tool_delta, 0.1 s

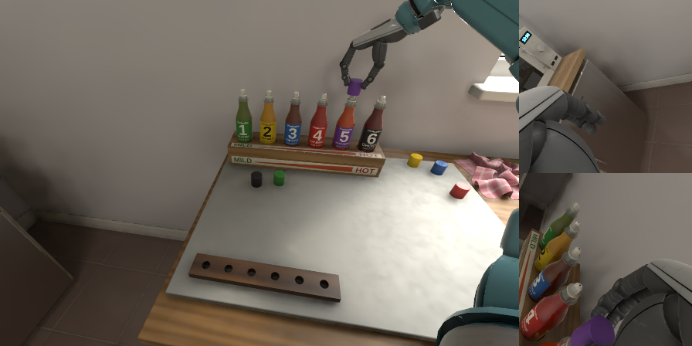R 241 178 583, -4 100 4, -77 -5 63, 24, tips 15 28 124, 24 67 125, 7 67 125. L -486 124 -90, 0 100 0, 58 0 -81, 96, tips 15 12 123, 21 -106 124, 4 -106 125. Base. Head -36 39. Camera 447, 0 63 78, 100 0 0

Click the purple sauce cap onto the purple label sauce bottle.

R500499514500500500485t502512497i499493498m500494498 L500500500 B500500500
